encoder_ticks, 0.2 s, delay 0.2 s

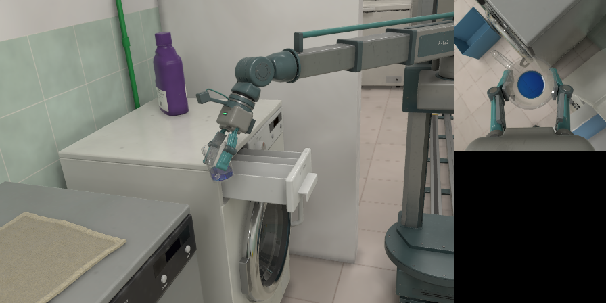R joints 36 93 175 170 8 -55 2, 829 -535 919, 57 -27 -78, -60 -78 -17, 55. Torso joints 569. Base. Camera 1649 -111 1323, -83 -40 -38, -39 91 -10
2459,3103,175,170,2143,1425,2070,55,569,0,0,2048

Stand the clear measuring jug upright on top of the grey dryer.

2445,3091,217,212,2061,1505,2056,50,569,0,0,2048
